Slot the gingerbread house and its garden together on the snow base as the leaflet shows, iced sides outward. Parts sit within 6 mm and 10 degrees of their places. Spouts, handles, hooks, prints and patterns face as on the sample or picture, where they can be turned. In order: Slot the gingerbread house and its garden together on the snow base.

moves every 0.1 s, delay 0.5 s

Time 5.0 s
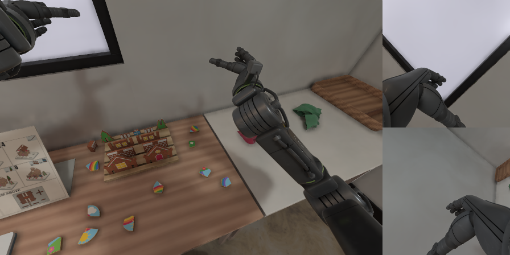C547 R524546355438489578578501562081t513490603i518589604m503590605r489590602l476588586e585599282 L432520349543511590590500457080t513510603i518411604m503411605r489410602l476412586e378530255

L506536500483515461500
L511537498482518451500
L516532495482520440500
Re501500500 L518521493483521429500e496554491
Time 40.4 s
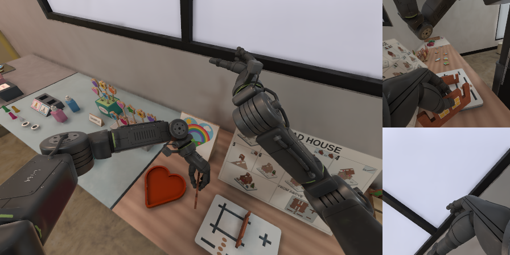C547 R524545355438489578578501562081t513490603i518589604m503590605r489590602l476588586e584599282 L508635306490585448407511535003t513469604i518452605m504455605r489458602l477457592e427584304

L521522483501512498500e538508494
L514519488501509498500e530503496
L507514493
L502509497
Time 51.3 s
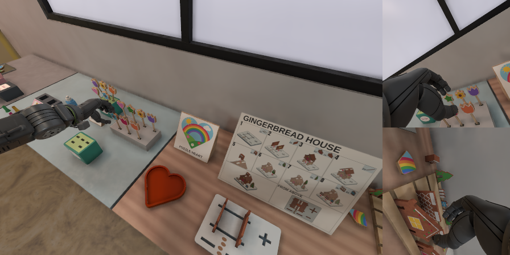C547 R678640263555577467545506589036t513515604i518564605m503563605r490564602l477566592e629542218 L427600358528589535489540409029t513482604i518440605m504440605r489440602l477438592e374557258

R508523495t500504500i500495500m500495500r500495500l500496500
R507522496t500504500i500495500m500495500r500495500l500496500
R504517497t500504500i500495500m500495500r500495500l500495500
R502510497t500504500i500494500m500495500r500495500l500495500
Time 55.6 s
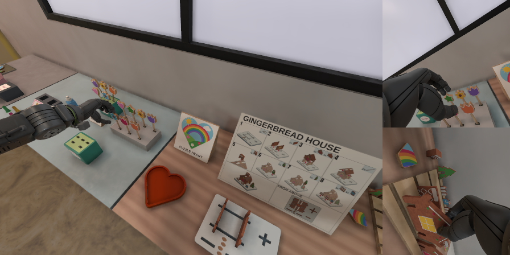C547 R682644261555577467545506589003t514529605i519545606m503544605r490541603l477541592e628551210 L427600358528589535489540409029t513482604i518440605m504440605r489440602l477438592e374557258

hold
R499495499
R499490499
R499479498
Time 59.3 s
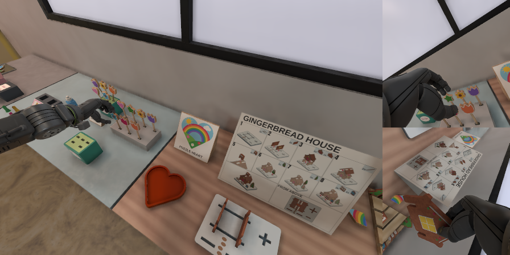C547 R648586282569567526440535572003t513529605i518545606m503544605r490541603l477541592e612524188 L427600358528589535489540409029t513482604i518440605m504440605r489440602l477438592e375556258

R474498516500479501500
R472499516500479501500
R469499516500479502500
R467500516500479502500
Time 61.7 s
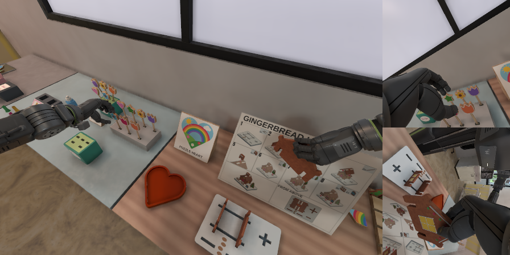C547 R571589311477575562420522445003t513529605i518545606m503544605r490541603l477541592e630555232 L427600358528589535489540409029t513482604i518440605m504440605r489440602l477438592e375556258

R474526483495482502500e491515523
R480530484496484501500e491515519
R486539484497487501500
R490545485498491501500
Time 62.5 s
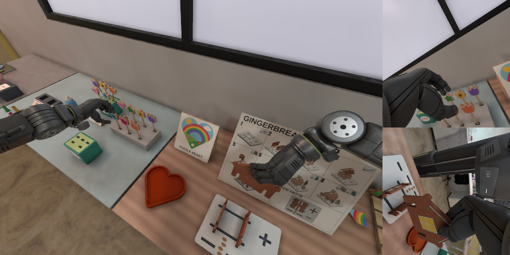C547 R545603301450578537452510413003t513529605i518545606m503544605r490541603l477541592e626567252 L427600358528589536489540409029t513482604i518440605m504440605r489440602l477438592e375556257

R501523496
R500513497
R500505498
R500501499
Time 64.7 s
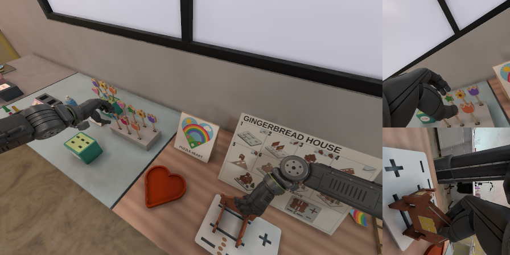C547 R542641296446579529461507408003t513528605i518544606m503544605r490541603l477541592e621581254 L427600358529589535489540409029t513482604i518440605m504440605r489440602l477438592e375556257

R500501498
R500503498500501500500
R500505498
R500506499
R500507499
R500507499
R500506499
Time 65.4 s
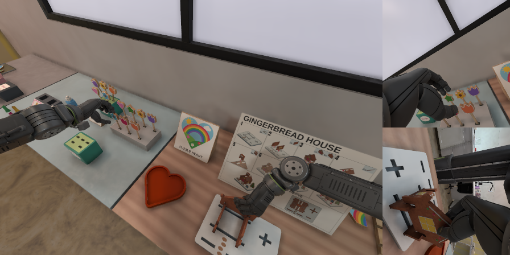C547 R542641295446579529461507408003t513528605i518544606m503544605r490541603l477541592e621581254 L427600358529589535489540409029t513482604i518440605m504440605r489440602l477438592e375556258

R500506499
R501506499
R501506498
R501506498
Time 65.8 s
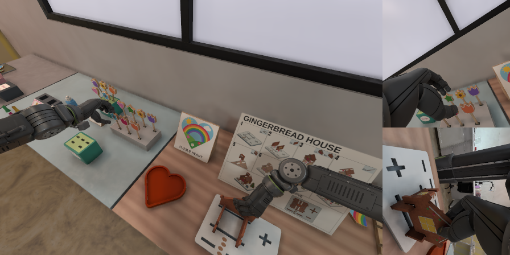C547 R542644295446579530460507409003t513528605i518544606m503544605r490541603l477541592e620582254 L427600358529589535489540409029t513482604i518440605m504440605r489440602l477438592e375556258

R500506498
R500507499
R500506499
R500506499
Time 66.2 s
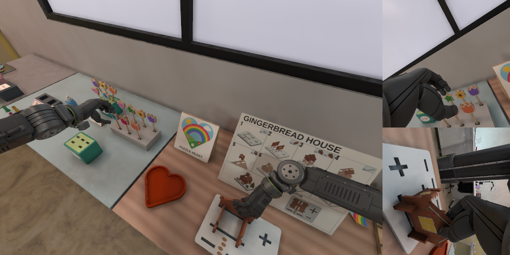C547 R542646295446579530460507409003t513528605i518544606m503544605r490541603l477541592e620583254 L427600358529589535489540409029t513482604i518440605m504440605r489440602l477438592e375556258

R500506499
R500506499
R501506499
R501504499
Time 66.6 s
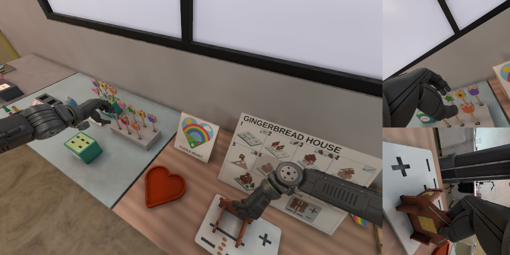C547 R542648295446579530460507409003t513528605i518544606m503544605r490541603l477541592e619584254 L427600358529589535489540409029t513482604i518440605m504440605r489440602l477438592e375556258

hold
R500499499
hold
hold
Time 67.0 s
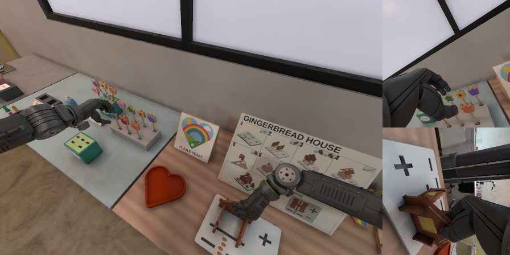C547 R542651295446579530460507409003t513528605i518544606m503544605r490541603l477541592e619585254 L427600358529589535489540409029t513482604i518440605m504440605r489440602l477438592e375556258

hold
hold
hold
Rt500512496i499492496m500499499
Rt500505499i499497499m500499500r500499499
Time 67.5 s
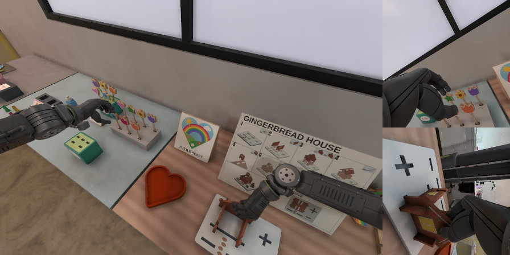C547 R542651295446579530460507409003t513528605i518544606m503544605r490541603l477541592e619586254 L427600358529589536489540409029t513482604i518440605m504440605r489440602l477438592e375556258

R501499499t500499500i500501500m500501500r500501500
Rt500499500i500501500l500502500
Rt500498500i500502500m500502500r500502500l500503500
R500498499t500498500i500502500m500503500r500503500l500503500
R501497498t500496499i500505499m500507500r500506500l500506500
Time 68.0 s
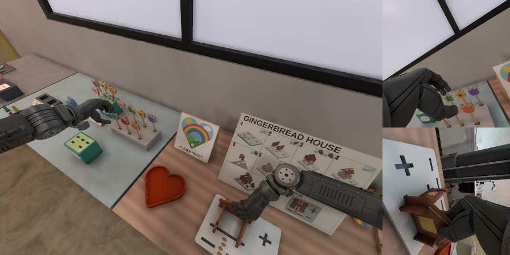C547 R542651295446579530460507409003t513528605i519544606m503544604r490541603l477541592e619586254 L427600358529589536489540409029t513482604i518440605m504440605r489440602l477438592e375556258

R501495498t500492499i500512499m500512500r500517501l500513500
R503490497t500492500i500513500m500512501r500513500l500517500
R505484496t500496500
R508476495i499503500r500504499l500507499
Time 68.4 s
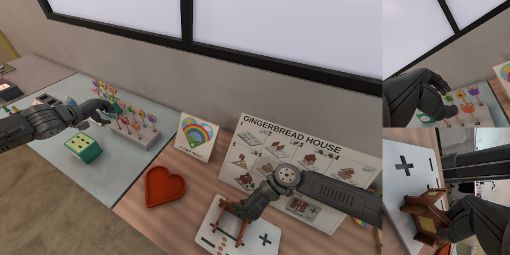C547 R542651295446579530460507409008t513526605i518547606m503545605r489543603l477543592e619586254 L427600358529589535489540409029t513482604i518440605m504440605r489440602l477438592e375556258

R509470494
R509468494l500501500
R507470495
R505476496
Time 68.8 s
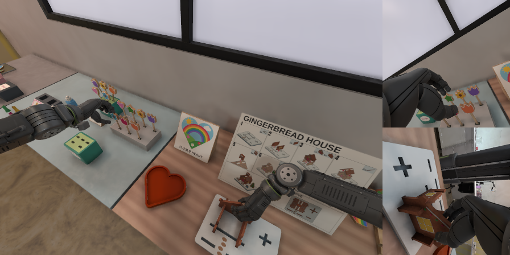C547 R542649295446579530460507409028t513518604i518559606m503558605r489558603l477558592e619585254 L427600358529589535489540409029t513482604i518440605m504440605r489440602l477438592e375556257

R503483498
R501490499
hold
hold
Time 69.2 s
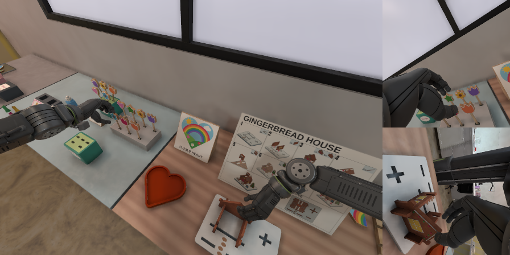C547 R545639293446579530460507409029t513518604i517560606m503560606r489560602l477562592e622580251 L427600358529589536489540409029t513482604i518440605m504440605r489440602l477438592e375556258

hold
hold
hold
hold
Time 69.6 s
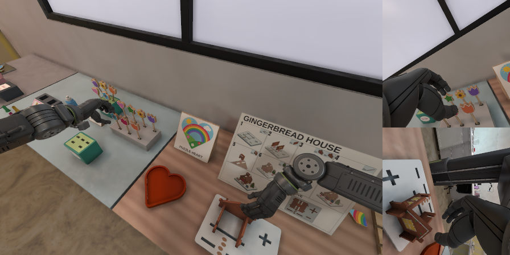C547 R546633293446579530460507409029t513518604i517560606m503560606r489561602l477562592e624577249 L427600358529589535489540409029t513482604i518440605m504440605r489440602l477438592e375556258

R501501498
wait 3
R500499499
B499495496
B497485488
B494474479
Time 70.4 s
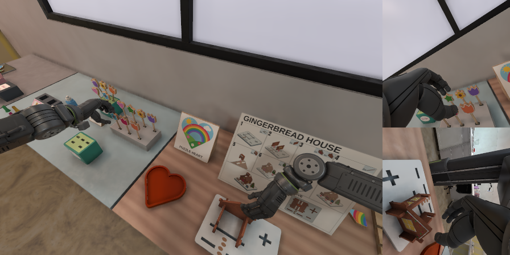C547 R546634293446579530460507409029t513518604i517560606m503560606r489561602l477562592e624576249 L427600358529589535489540409029t513482604i518440605m504440605r489440602l477438592e375556258

B491463471
B489454465
B487447459
B485442454
B483437450
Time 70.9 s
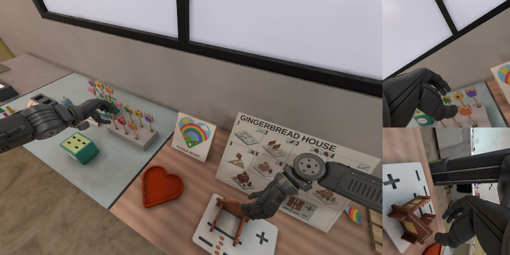C547 R547633292447579529460507409029t513518604i517560606m503560606r489561602l477562592e625576250 L428601358529589535489540409029t513482604i518440605m504440605r489440602l477438592e376556256

B483435448
B483435448
B483437449
B484440452
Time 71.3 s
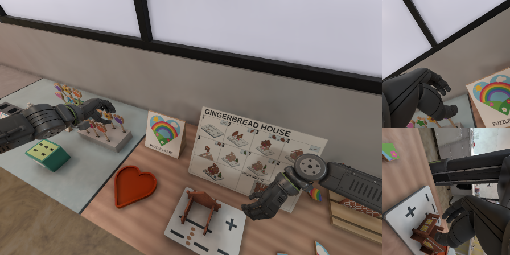C547 R547633292446579530460507409029t513518604i517560606m503560606r489561602l477562592e621576251 L428600358528589535489540409029t513482604i518440605m504440605r489440602l477438592e371556256

B486445456
B488452462
B490460469
B493470476
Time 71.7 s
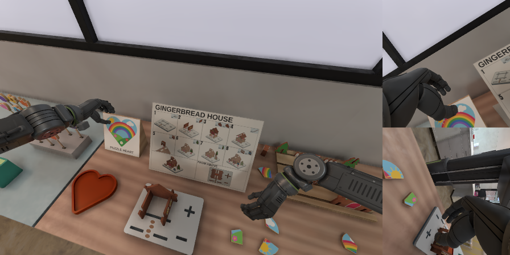C547 R546633292446579530460507409029t513518604i517560606m503560606r489561602l477562592e620576252 L427600358528589535489540409029t513482604i518440605m504440605r489440602l477438592e370556256

B496481484
B498492493
hold
hold
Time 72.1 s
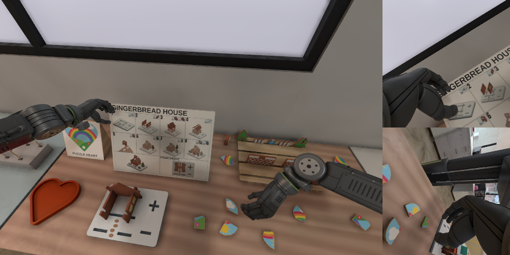C547 R546634293446579530460507409029t513518604i517560606m503560606r489561602l477562592e620576251 L427600358528589536489540409029t513482604i518440605m504440605r489440602l477438592e371556257

hold
hold
hold
hold
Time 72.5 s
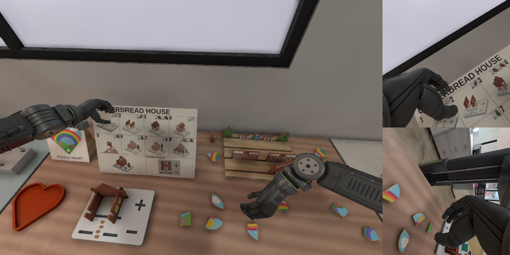C547 R545634293446579530460507409029t513518604i517560606m503560606r489561602l477562592e622577250 L426600358528589536489540409029t513482604i518440605m504440605r489440602l477438592e373556258

hold
hold
R499498499500501500500t499498500i500502500m500502500r500502500l500502500
R500496499500502499500t499497500i500504500m500504500r500503500l500504500
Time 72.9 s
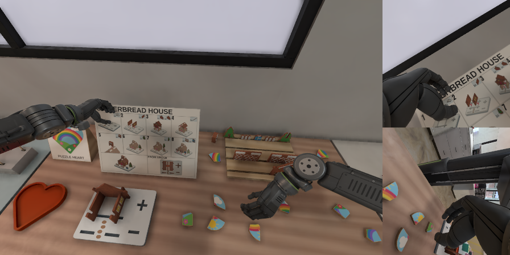C547 R546633293446579530460507409029t513518604i517560606m503560606r489561602l477562592e625576249 L427601358529589535489540409029t513482604i518440605m504440605r489440602l477438592e375556258

R502493499500505498500r500503500l500503500
R503489500499508496500
R505487502498512495500
R507486503497515493500
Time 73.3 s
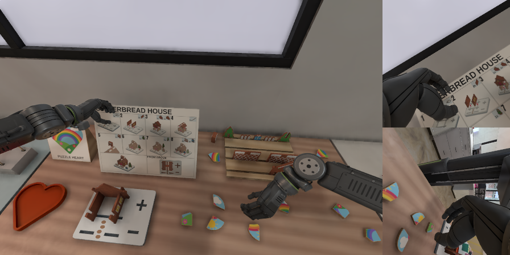C547 R546633293446579530460507409029t513518604i517560606m503560606r489561602l477562592e624576249 L427600358528589535489540409029t513482604i518440605m504440605r489440602l477438592e375556258

R510487505497517493500
R511488507497518492500
R513490508496518492500
R514491509495519493500
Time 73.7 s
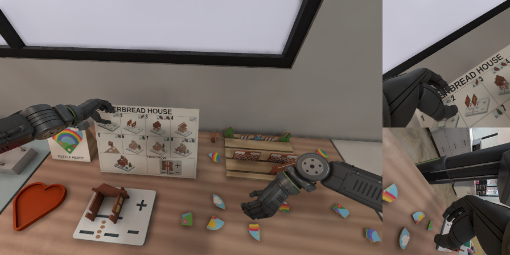C547 R547631293451581532454507411036t512515604i517564606m503564606r489564602l477565592e625575248 L427600358528589536489540409029t513482604i518440605m504440605r489440602l477438592e375556258

R515492509495519493500
R516493509494519493500
R516494509494519493500
R516495509493519494500
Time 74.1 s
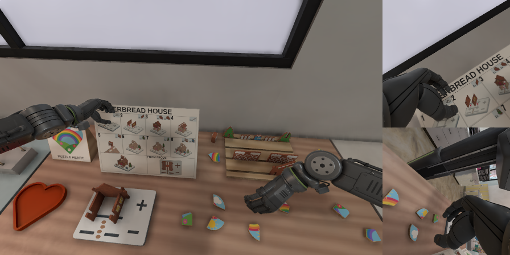C547 R551627295465586538438509422036t512515604i517564606m503564606r489564602l477565592e627571246 L427600358529589536489540409029t513482604i518440605m504440605r489440602l477438592e375556258

R516496509493519494500
R516497510493519495500
R516497510492519495500
R516498511492519496500
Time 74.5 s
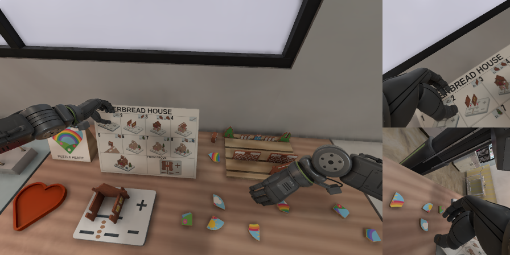C547 R556624299481591538423511437036t512515604i517564606m503564606r489564602l477565592e627568244 L427600358529589535489540409029t513482604i518440605m504440605r489440602l477438592e375556258

R516498511492519496500
R517499511492519497500
R517499511491519497500
R517499510491519498500
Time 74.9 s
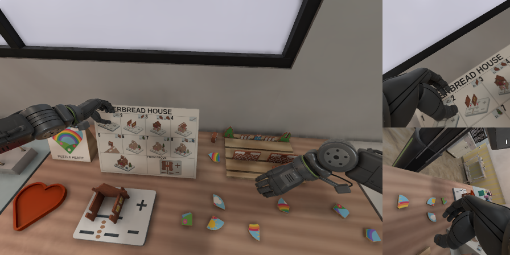C547 R562623302496595532411511455036t512515604i517564606m503564606r489564602l477565592e628567243 L427600358529589536489540409029t513482604i518440605m504440605r489440602l477438592e375556258

R517499511491519499500
R518500511491519499500
R518500511491519500500
R518500511491520501500
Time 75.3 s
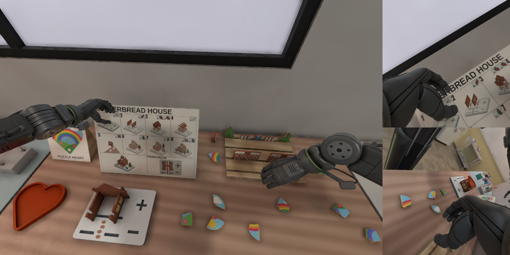C547 R568623306506597522404512475036t512515604i517564606m503564606r489564602l477565592e628567244 L427600358528589535489540409029t513482604i518440605m504440605r489440602l477438592e375556258

R518501511491520501500
R518501511491519502500
R518501511492519502500e499498505
R518501511492519503500
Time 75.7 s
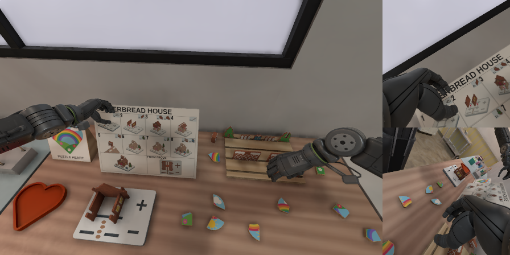C547 R574623310511599509401512496036t512515604i517564606m503564606r489564602l477565592e628567245 L427600358528589536489540409029t513482604i518440605m504440605r489440602l477438592e375556258

R518502511492519503500
R518502511492519504500
R519503511492519504500
R519503511493520505500
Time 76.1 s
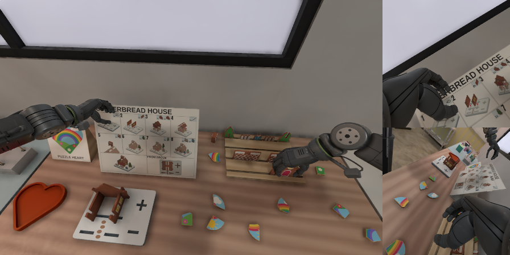C547 R580624314510599495402510518036t512515604i517564606m503564606r489564602l477565592e627567246 L427600358528589536489540409029t513482604i518440605m504440605r489440602l477438592e375556258

R519503511493520506500
R519503511494520506500
R519504511494519507500
R519504510494519507500
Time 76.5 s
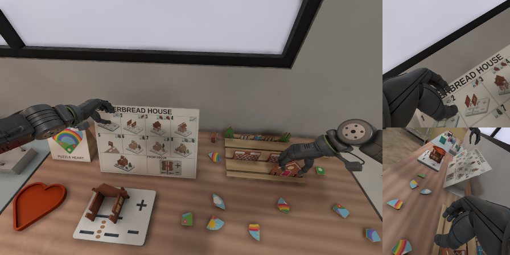C547 R586624317503599484408509539036t512515604i517564606m503564606r489564602l477565592e627567247 L427600358528589536489540409029t513482604i518440605m504440605r489440602l477438592e375556258

R519505510495519507500
R519505510495519507500
R518505509496519508500
R518505509497519508500
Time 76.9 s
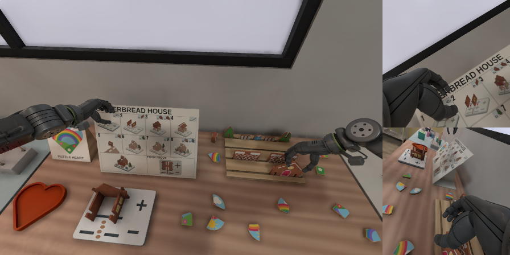C547 R593626321491597476420507559036t512515604i517564606m503564606r489564602l477565592e626568248 L427600358528589536489540409029t513482604i518440605m504440605r489440602l477438592e375556257

R518506509498519508500
R518507509498519508500
R517507509498519508500
R516508509499519509500
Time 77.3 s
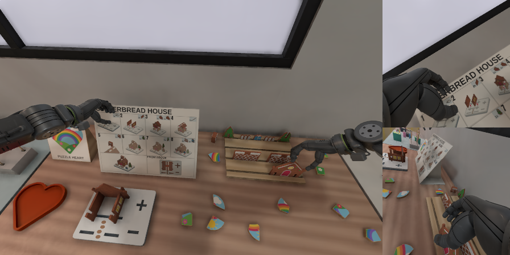C547 R599627325477594473434505575036t512515604i517564606m503564606r489564602l477565592e626569249 L427600358528589535489540409029t513482604i518440605m504440605r489440602l477438592e375556257

R516509508500519509500
R515510508500519509500
R514511507500519508500
R512512507501519508500e499506497
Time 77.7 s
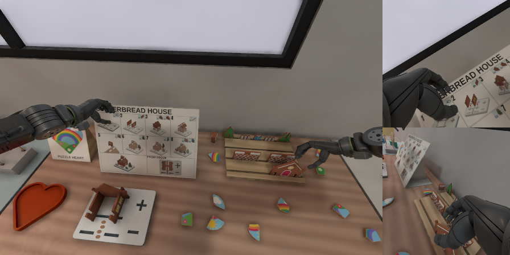C547 R604629329462590477452502588036t512515604i517564606m503564606r489564602l477565592e626571248 L427600358528589536489540409029t513482604i518440605m504440605r489440602l477438592e374556257

R510514505502518508500e499507496
R507515504502517508500e499507496
R503515503502514507500
R500513502502511505500
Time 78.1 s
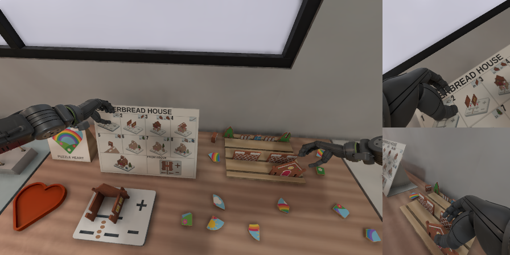C547 R609633332448584486473499596036t512515604i517564606m503564606r489564602l477565592e625573248 L427600358528589535489540409029t513482604i518440605m504440605r489440602l477438592e374556257

R497510501502507503500
R497507499501504501500
R497504499e498506498
hold
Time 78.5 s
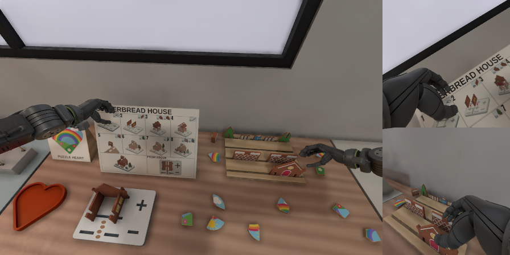C547 R612637335439579500494496600036t512515604i517564606m503564606r489564602l477565592e625575247 L427600358528589535489540409029t513482604i518440605m504440605r489440602l477438592e374556258

hold
R500499499
hold
Rt500503500i500496500m500497500r500497500l500498500
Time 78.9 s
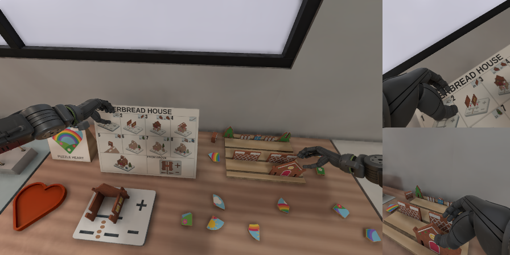C547 R612641336436577506503494600036t512515604i517564606m503564606r489564602l477565592e625578245 L427600358528589535489540409029t513482604i518440605m504440605r489440602l477438592e374556258

R498501499t500506500i500494500m500494500r500495500l500496500
R496504499i500494500r500495500l500496500
R492509500t500504500i500494500m500494500r500495500l500496500
R489513500t500504500i500494500m500494500r500495500l500495500
R487515500t500504500i500494500m500494500r500495500l500495500
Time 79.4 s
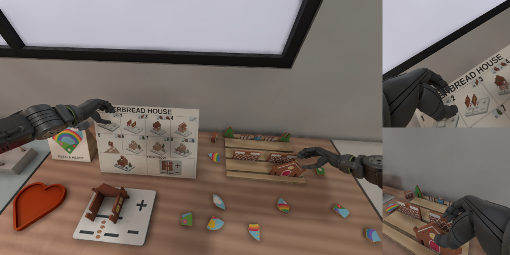C547 R612641336436577506503494600036t512515604i517564606m503564606r489564602l477565592e624579245 L427600358528589535489540409029t513482604i518440605m504440605r489440602l477438592e374556258

R487514499t500504500i500494500m500494500r500495500l500495500
R490511500t500504500i500494500m500494500r500495500l500494500
R494507499t500504500i500494500m500494500r500495500l500494500e496509501
R497503499t500504500i500493500m500494500r500495500l500494500
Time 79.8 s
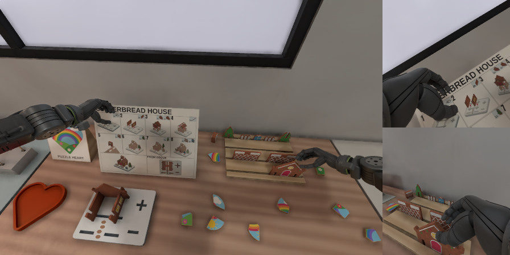C547 R610643336436577506503494600022t512521604i517556606m503556606r489557602l477560592e624580245 L427600358528589536489540409029t513482604i518440605m504440605r489440602l477438592e374556258

Rt500505500i500494499m500494499r500494500l500494500
Rt500501500i500497499m500499499r500493500l500493500
Rt501507498i500496498m500499499r500492500l500492500
Rt501513495i500494497m500498498
